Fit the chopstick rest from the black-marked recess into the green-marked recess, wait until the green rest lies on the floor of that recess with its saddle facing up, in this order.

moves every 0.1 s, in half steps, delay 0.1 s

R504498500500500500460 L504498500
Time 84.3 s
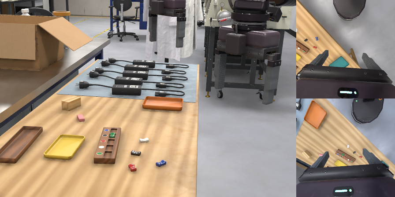C519 R515549523500600500561500421110e567456575 L550558429500600500561500421110e618480401

R498506498494500502460
R492520492486498507460
R485534489476496509460
R477544487471494511464
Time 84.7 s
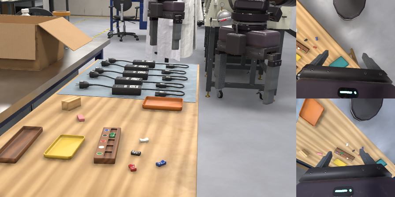C519 R513553522497600493562496422082e567459578 L550558428500600500561500421110e618480401

R475552483469494513500
R473556479469492515500
R469564477471490515500e489552529
R465572478473486515500 L504500498
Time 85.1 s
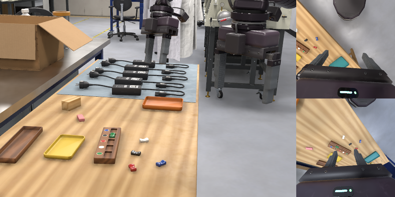C519 R507565519489594469568485428053e567472590 L550557429500600500561500421110e618480401

R463578478479484515500
R463582478487482513500
R463580476494480510500
R463570472502482508500
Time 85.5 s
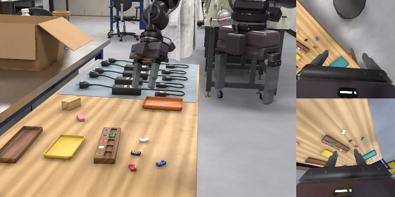C519 R498583513485588455578482440053e560485592 L550558428500600500561500421110e618480401

R463552476508484510500
R465538484511484512500e483670485
R471530489513480511500
R475524487518474509500 L506498500
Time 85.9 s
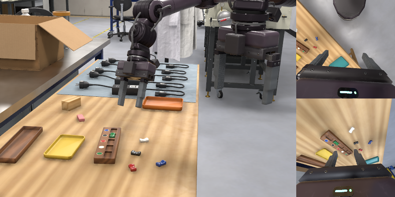C519 R489594509485589458586491450053e553515590 L550558429500600500561500421110e618480401

R477524489522474505500
R482522491524474503500e461544432
R484520495526474501500e459520432
R484518499526474499500e459506432
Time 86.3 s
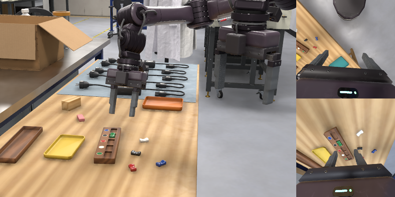C519 R483600507490595471595500468053e546532578 L550558428500600500561500421110e619480401

R486516499524476497500e465500436
R488514501520480497500e467492441
R490512500520482497500e469484443
R492510500520482499500e471476447
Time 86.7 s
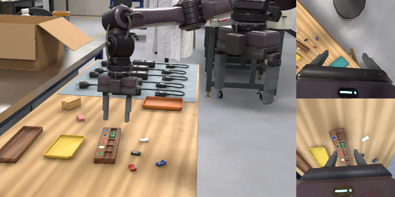C519 R480604507497599486599501486053e538531565 L550558428500600500561500421110e618480401

R494508500518484499500e476472453
R494508502514486497500e480478455
R496504502512490497500e486486461
R500502502
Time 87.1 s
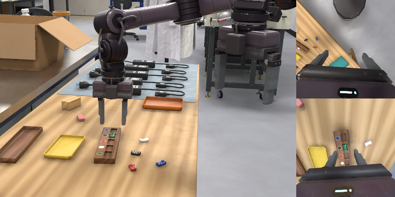C519 R477607507500600497600500498053e533526556 L550558428500600500561500421110e618480401

R502500500504498500500
hold
hold
hold
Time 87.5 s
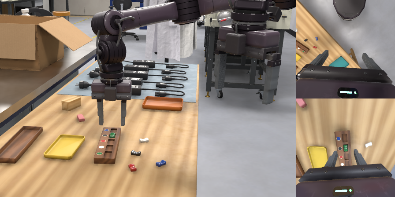C519 R477607507500600500600500500053e532525553 L550558428500600500561500421110e618480401

hold
hold
R506496500
R508496500
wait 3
R504512500500500500472e498496490
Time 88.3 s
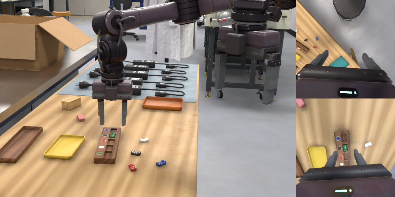C519 R478607507500600500600500499053e532525554 L550558428500600500561500421110e618480401

R502526502e495494486
R500530502
R502526502
R506520502
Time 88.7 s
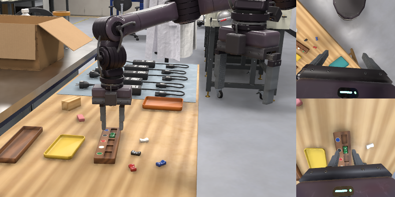C519 R477612507500600500600500499033e532525553 L550558428500600500561500421110e618480401

R504512500
R504508500
R504504500
hold
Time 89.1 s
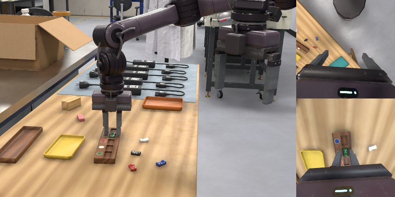C519 R477616507500600500600500499025e532526552 L550558429500600500561500421110e618480401

hold
hold
R504498500500500502487
hold
hold
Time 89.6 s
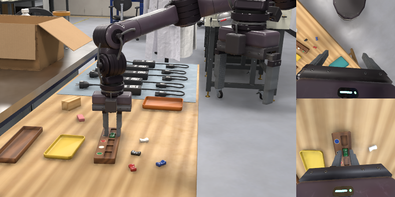C519 R477616507500600500600500500025e532526552 L550558428500600500561500421110e618480401

hold
hold
hold
R504492500
R504484500
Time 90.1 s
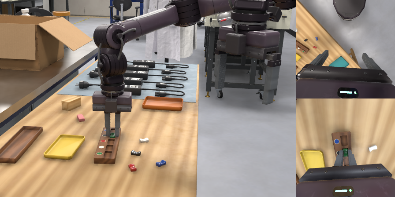C519 R477616507500600500600500499015e532526552 L550558428500600500561500421110e618480401

R504478492
R505474476
R506476452e488490455
R505482430e487486435
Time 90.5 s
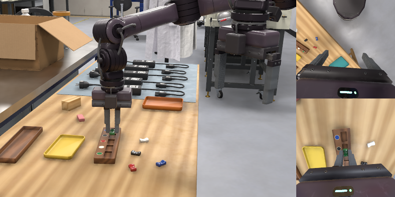C519 R477612503499600500600501499015e532525552 L550558429500600500561500421110e618480401

R502488416500500500500
R504496412
R506502422
R505506440
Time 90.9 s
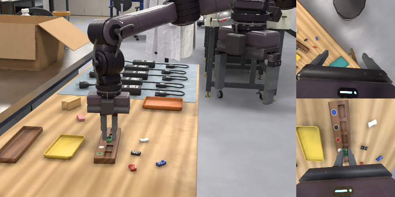C519 R477610485500600500600500500015e529523536 L550558428500600500561500421110e618480401

R504506462
R505508480
R504506492
hold
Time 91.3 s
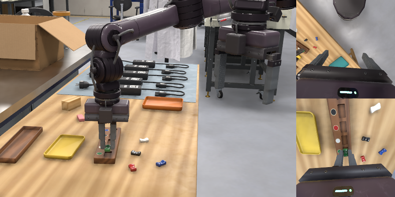C519 R477613477500600500600500499015e530524526 L550558428500600500561500421110e618480401

R504498500
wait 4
R506496502
hold
hold
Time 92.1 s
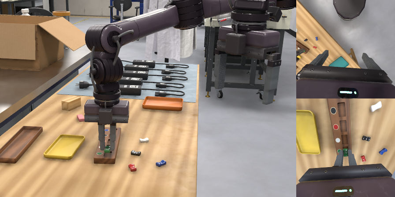C519 R477613477500600500600500500015e530525525 L550558428500600500561500421110e618480401

hold
R506504502
R506510502
R504512502
R504510502
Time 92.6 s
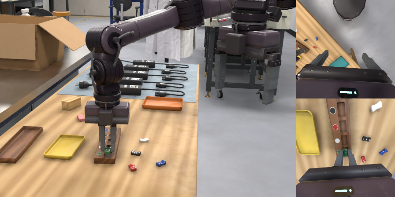C519 R477614477500600500600500499015e530525525 L550558428500600500561500421110e618480401

R506506502
R506502502
hold
hold
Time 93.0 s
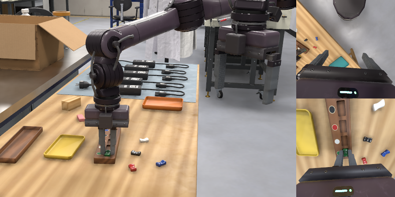C519 R477616477500600500600500500015e531526524 L550558428500600500561500421110e618480401

R506498500
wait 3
R506498502500500500514
R506498502500500500510
hold
hold
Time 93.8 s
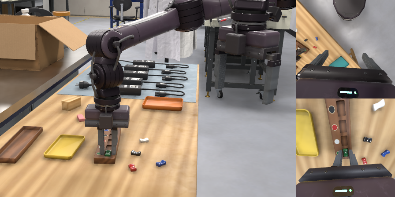C519 R477616477500600500600500500027e531526524 L550558428500600500561500421110e618480401

R504490500
R504478500
R504460502
R506442502
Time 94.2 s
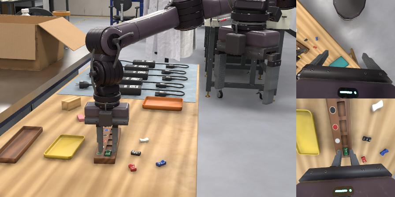C519 R477613477500600500600500499025e530525524 L550558428500600500561500421110e618480401

R506428502
R506424500e494454502
R504434502e494446496
R504452502e496456490
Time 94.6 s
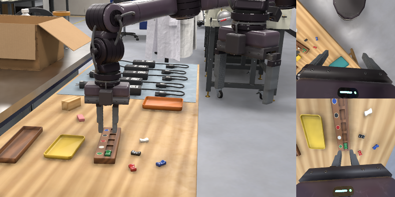C519 R477598477499600500600501500025e529518528 L550558429500600500561500421110e618480401

R504472502e502476492
hold
hold
R506498500
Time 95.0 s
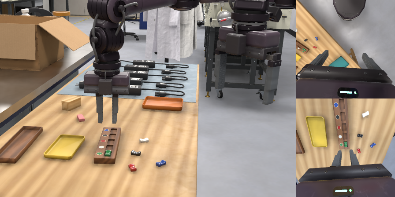C519 R477594477500600500600500499025e528512529 L550558428500600500561500421110e618480401

hold
hold
hold
hold
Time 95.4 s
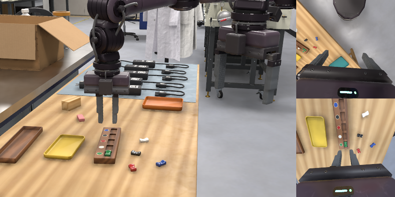C519 R477594477500600500600500499025e528512529 L550558428500600500561500421110e618480401

hold
hold
hold
hold
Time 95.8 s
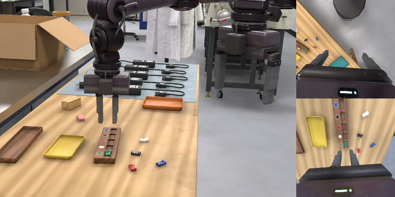C519 R477594477500600500600500499025e528512529 L550558428500600500561500421110e618480401

hold
hold
hold
hold
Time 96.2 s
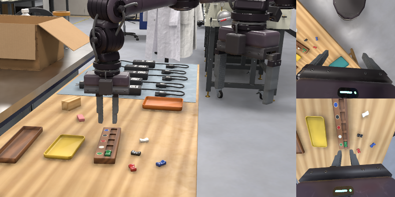C519 R477594477500600500600500499025e528512529 L550558428500600500561500421110e618480401

hold
hold
hold
hold
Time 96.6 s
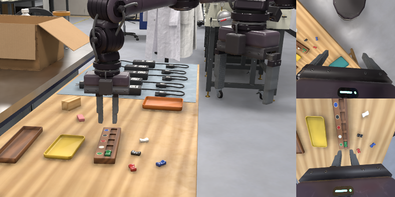C519 R477594477500600500600500499025e528512529 L550558428500600500561500421110e618480401

done
